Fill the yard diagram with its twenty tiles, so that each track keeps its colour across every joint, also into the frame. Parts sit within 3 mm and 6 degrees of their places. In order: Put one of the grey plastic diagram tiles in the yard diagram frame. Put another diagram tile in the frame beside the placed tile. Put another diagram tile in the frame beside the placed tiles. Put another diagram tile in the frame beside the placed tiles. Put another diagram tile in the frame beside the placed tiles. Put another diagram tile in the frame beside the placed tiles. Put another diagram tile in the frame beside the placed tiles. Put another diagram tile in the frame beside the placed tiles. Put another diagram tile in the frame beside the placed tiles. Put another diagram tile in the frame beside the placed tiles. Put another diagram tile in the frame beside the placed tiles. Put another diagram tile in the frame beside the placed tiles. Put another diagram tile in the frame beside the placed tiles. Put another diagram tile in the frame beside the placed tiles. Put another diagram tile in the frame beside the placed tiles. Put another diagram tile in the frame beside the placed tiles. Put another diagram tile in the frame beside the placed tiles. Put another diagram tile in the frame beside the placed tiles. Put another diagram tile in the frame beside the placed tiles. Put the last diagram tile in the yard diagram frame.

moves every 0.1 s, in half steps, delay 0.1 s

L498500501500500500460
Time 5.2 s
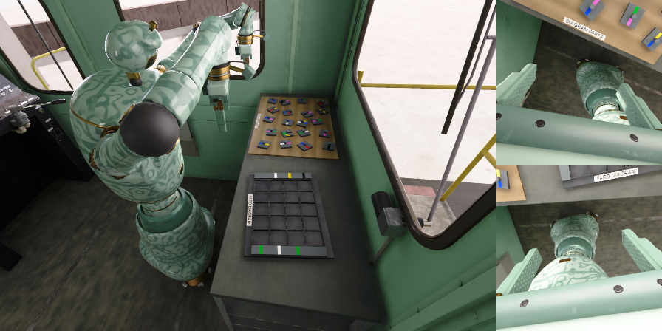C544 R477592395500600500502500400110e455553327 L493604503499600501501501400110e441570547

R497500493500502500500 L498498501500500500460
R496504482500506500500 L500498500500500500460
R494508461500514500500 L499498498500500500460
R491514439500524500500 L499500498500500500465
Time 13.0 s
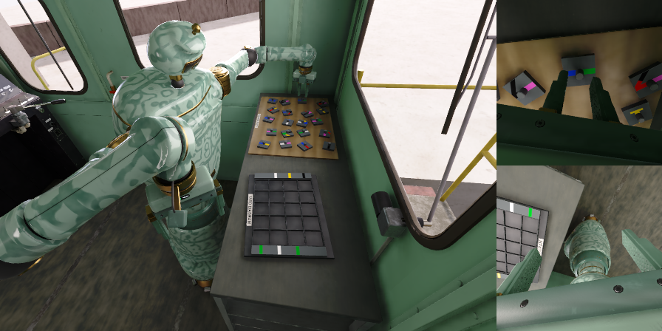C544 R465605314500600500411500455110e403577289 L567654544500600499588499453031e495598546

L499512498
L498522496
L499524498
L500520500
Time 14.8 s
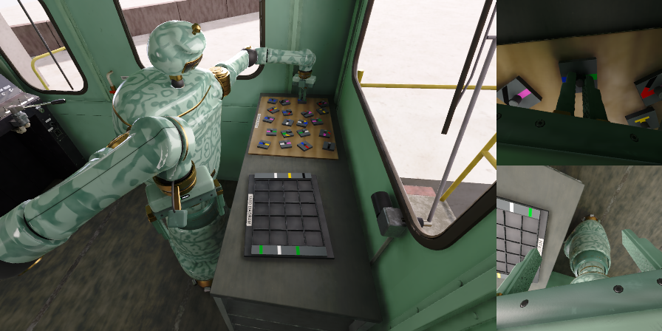C544 R466605314500600500411500455110e403577289 L567659543500600499588499453011e495598546

L498474496
L494456476500504500500
L488448453500508500500
L482458425501512502500
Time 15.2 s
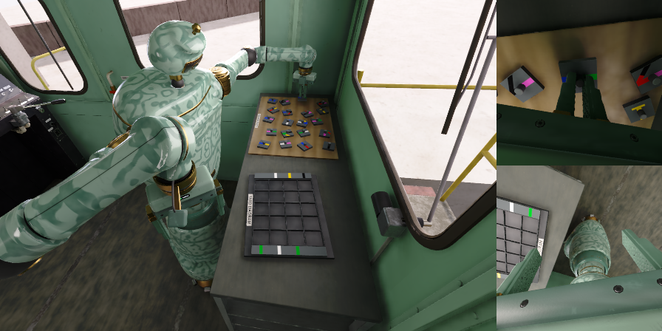C544 R466605314500600500411500455110e403577289 L566653540500600499587499451011e494598546

L477476403501516502500
L475490393500520500500
L474496391498522501500
L473500389498522501500
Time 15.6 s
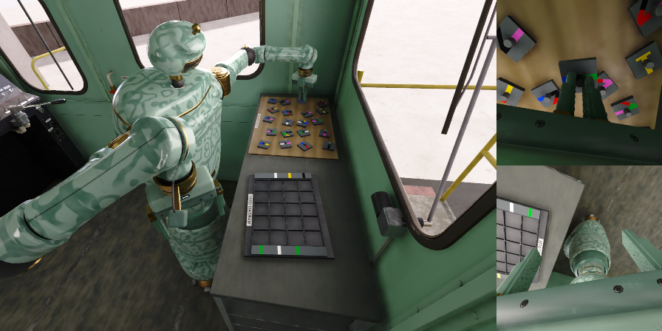C544 R466605314500600500411500455110e403577289 L561648520501600500581500441011e494597546

L475500389498522501500
L473500389498520501500
L473500389499520503500
L473500389499522503500
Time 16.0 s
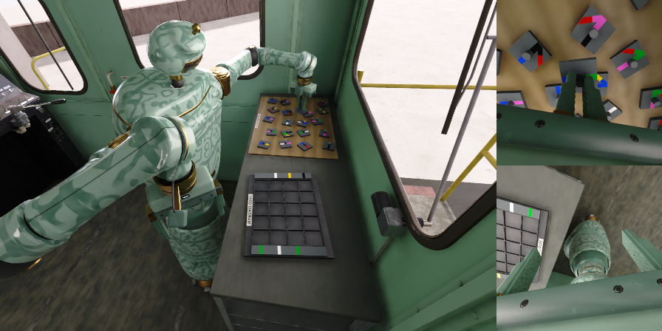C544 R466605314500600500411500455110e403577289 L556648497500600500571500429011e499597543

L475500389498522501500e557496466
L476500390498520501500e558492459
L474498391500520500500
L474500391500522500500
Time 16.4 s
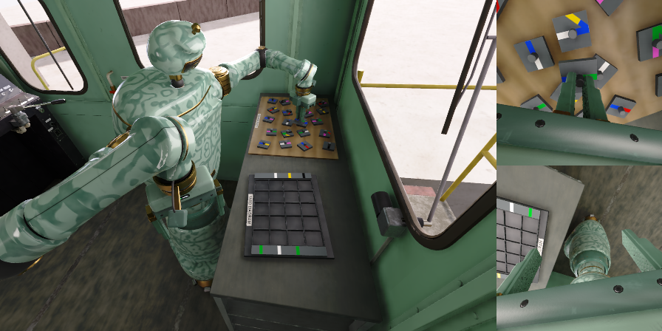C544 R465605314500600500411500455110e403577289 L551648473500600500559500419011e511597536

L474498391498522501500
L474498391498520501500
L475498393499520498500
L475498393499520498500
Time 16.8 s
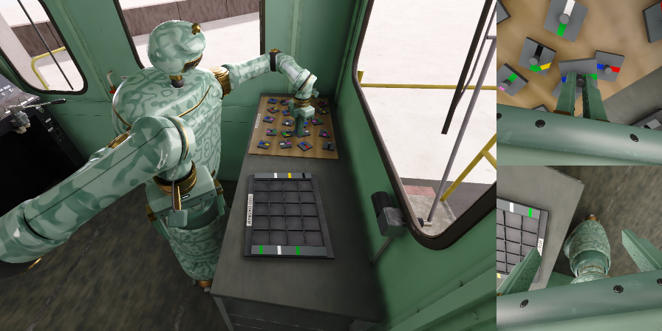C544 R466605314500600500411500455110e403577289 L546648450500600500545501411011e525596522

L474498391498520501500
L474500391498522501500
L474500391498522501500
L475498393498520501500
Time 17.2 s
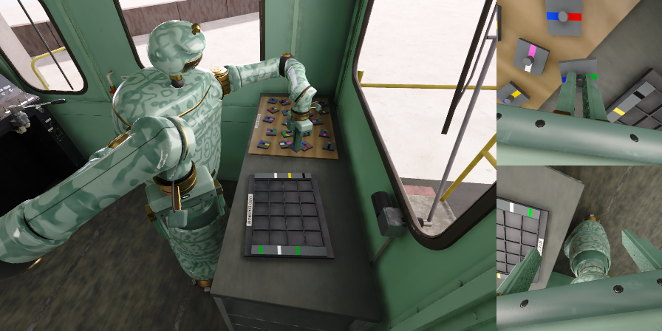C544 R466605314500600500411500455110e403577289 L541648430500600500533501406011e536594502

L475498393499520498500
L477498392499520498500
L476498390497520499500
L477498392498522501500
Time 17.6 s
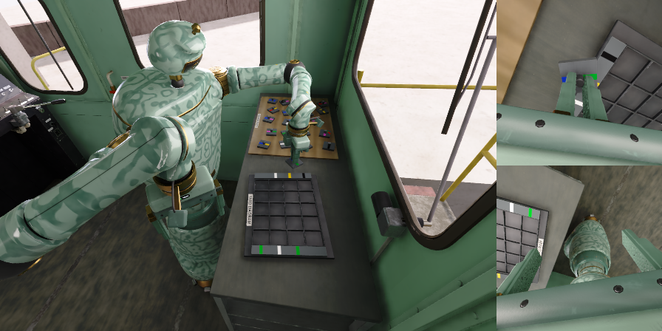C544 R466605314500600500411500455110e403577289 L535648407500600501518501402011e541593478

L477498392498522501500e490510393
L477498392497520499500e482514394
L475500393497520499500e474512396
L477498392497520499500e465510395
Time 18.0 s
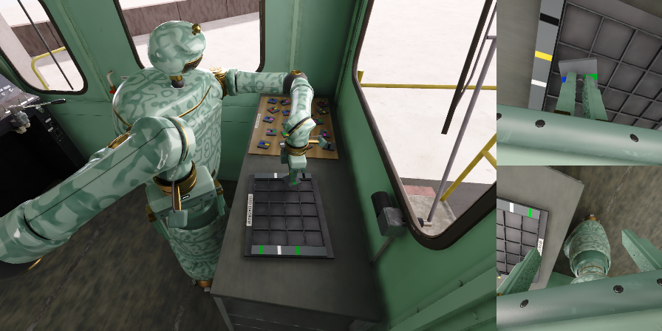C544 R466605314500600500411500455110e403577289 L530648384499600501503501400011e539595455

L477498394497520499500
L479498402499522498500
L482500414499520498500
L488500438497516499500
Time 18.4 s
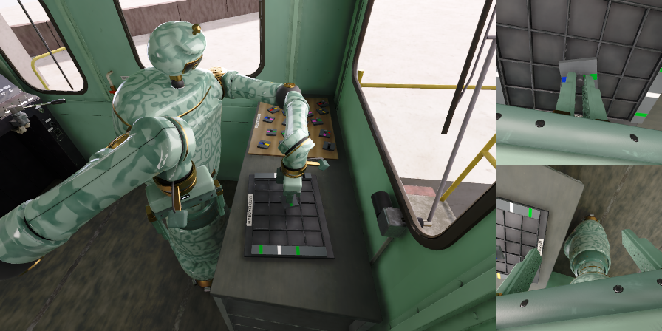C544 R466605314500600500411500455110e403577289 L524648359499600501485501401011e530596433

L494500461497510499500
L500498485
L501498497
hold
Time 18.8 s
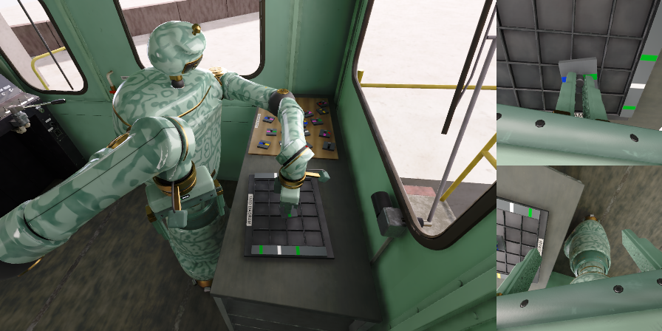C544 R466605314500600500411500455110e403577289 L523648352500600500479500402011e523597424

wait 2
B500500499
B497499489
B492498472
B487498456
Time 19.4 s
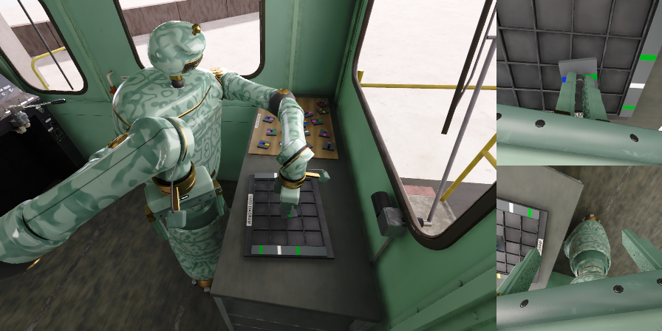C544 R464605314500600500410500456110e401577289 L522648351500600500478500402011e523597423

B485498448
B486498452
B490498465
B496499484
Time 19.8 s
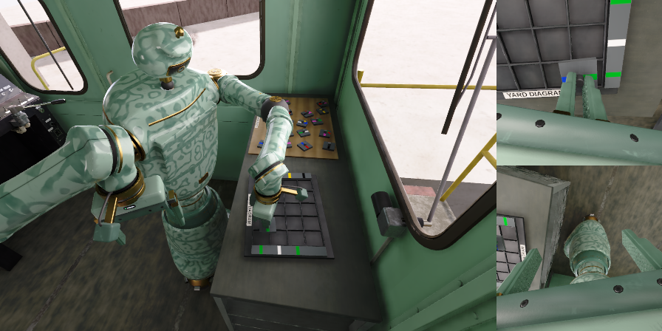C544 R442605310500600500405500469110e376577294 L504648338500600500465500406011e515597410

hold
hold
hold
hold
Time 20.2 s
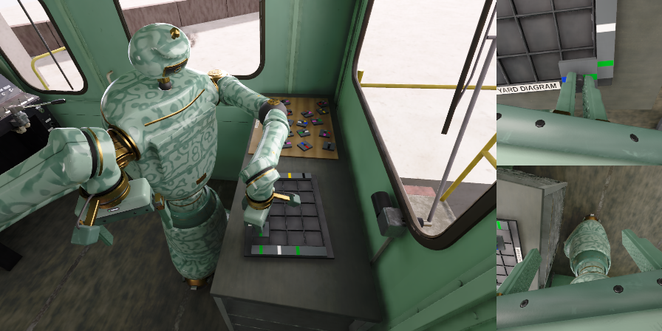C544 R438605309500600500404500471110e372577295 L501648336500600500463500407011e514597407

hold
hold
L503510501
L503520501
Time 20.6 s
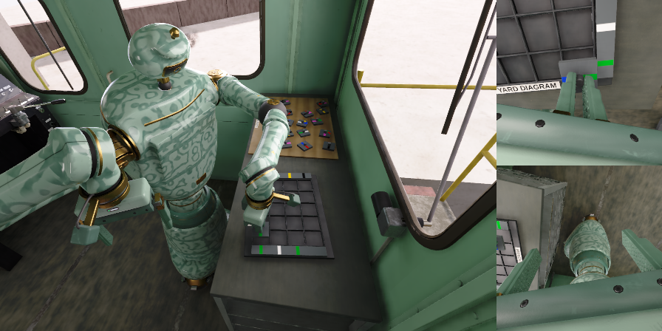C544 R438605309500600500404500471110e372577295 L501648336500600500462500407011e514597407

L503526501
L502526499
L500516500
hold
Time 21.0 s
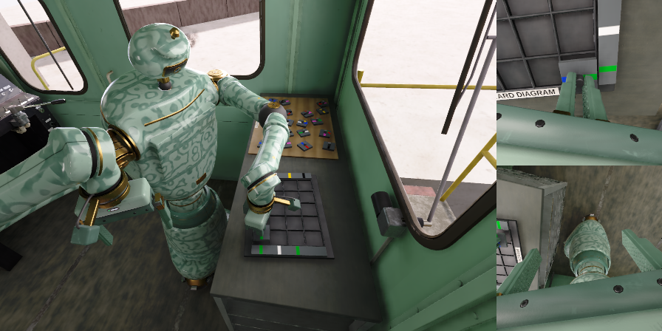C544 R438605309500600500404500471110e372577295 L502653336500600500462500407011e514600407

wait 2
L498500501
hold
L499500503
L499500503
hold
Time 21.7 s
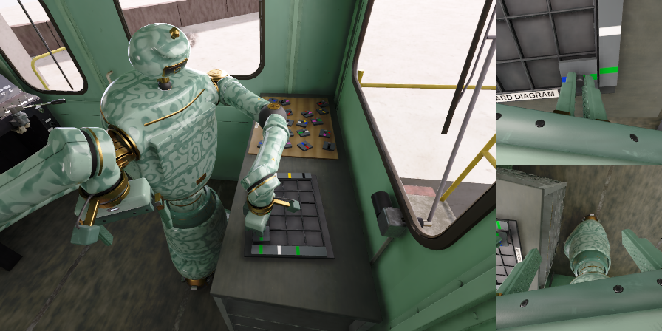C544 R438605309500600500404500471110e372577295 L502654336500600500462500407011e514601407

hold
L498498501
L498502501
L498508501498502501500
L500514500
L500514500
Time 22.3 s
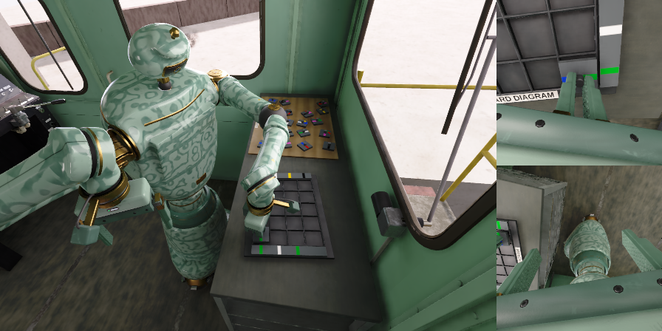C544 R438605309500600500404500471110e372577295 L501656336500600500462499408011e514601408

L500512500
L500510500
L500508500
hold
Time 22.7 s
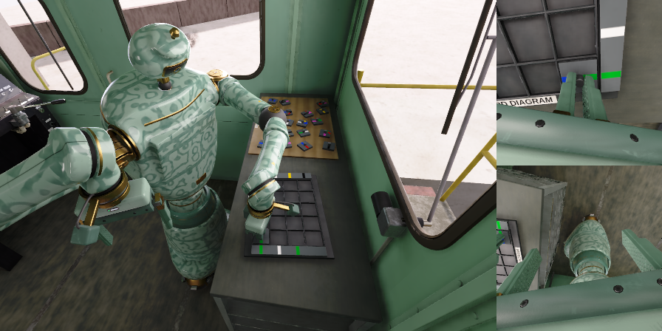C544 R438605309500600500404500471110e372577295 L501658336500600500462499408011e514603408

hold
L498502501500500500519
hold
hold
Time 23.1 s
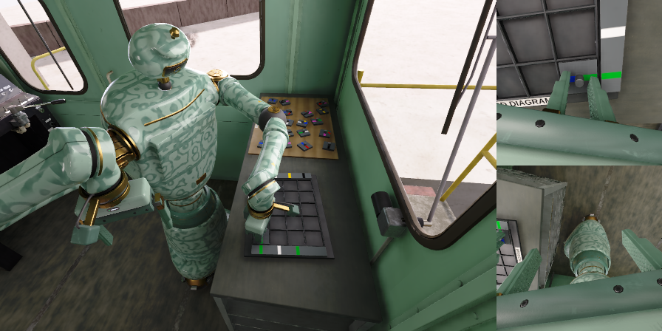C544 R438605309500600500404500471110e372577295 L501659336500600500462500408030e514603407

hold
L501492502
L501480502
L502468514500504500500
L509460535500508500500
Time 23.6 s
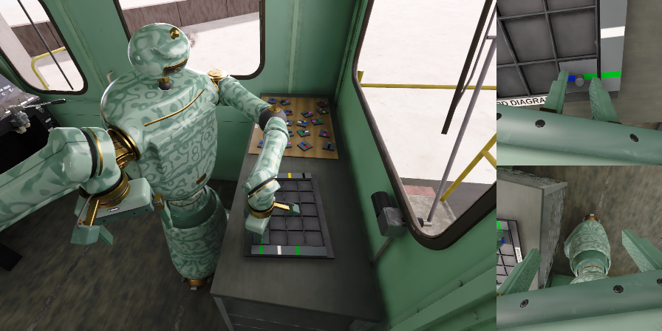C544 R438605309500600500404500471110e372577295 L501657336500600500462499408030e514603408

L518464562500518500500
L524478584500530500500
L527490595502538499500
L528496599502540499500
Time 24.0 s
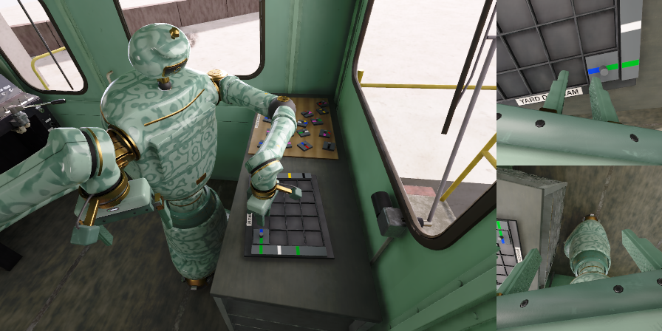C544 R438605309500600501404500471110e372577295 L505651348500600499450499414030e524599418

L527498602502540499500e550516589
L527500602502540499500
L529502601503540501500
L529500601503540501500
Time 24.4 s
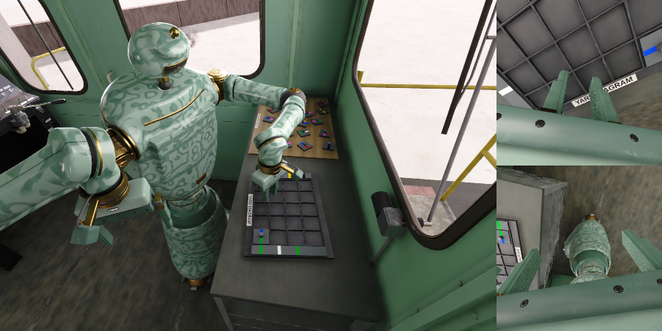C544 R438605309500600501404500471110e372577295 L511650369501600499427500432030e535602437

L529500601502540499500
L527500602502540499500e517518599
L527500602502540499500e509522601
L527502602503540501500
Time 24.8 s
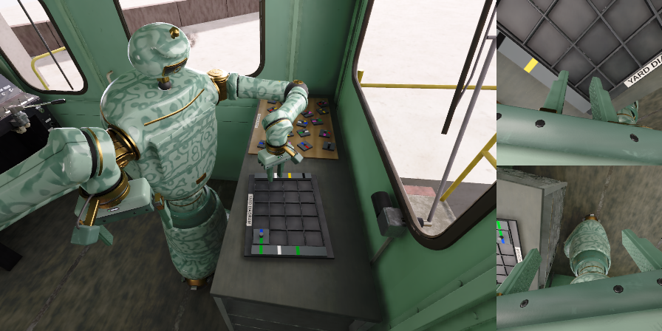C544 R438605309500600501404500471110e372577295 L516650387500600499412500453030e541605457

L529502601502540499500
L529500601502540499500
L529500601502542499500
L526500600502540499500
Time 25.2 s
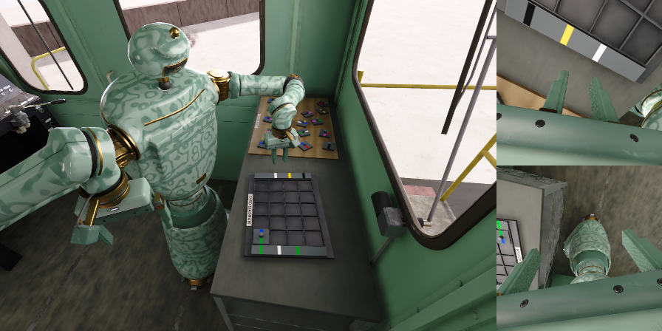C544 R438605309500600501404500471110e372577295 L523650411500600499401500484030e540607480

L526502600502540499500
L529502601502540499500
L527504597502540499500
L523510588502540499500
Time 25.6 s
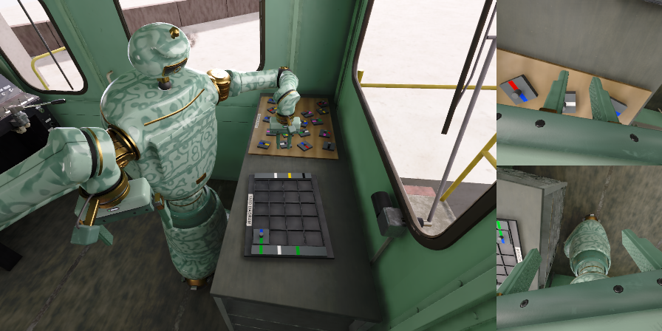C544 R438605309500600501404500471110e372577295 L528650432500600499401501513030e532607503

L518514566500534500500
L511516541500524500500
L506514519502514499500
hold
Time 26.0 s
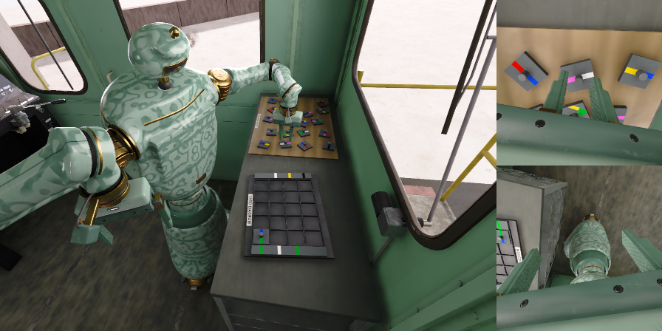C544 R438605309500600501404500471110e372577295 L532653446500600499407500537030e523605518

hold
hold
hold
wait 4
L500506504
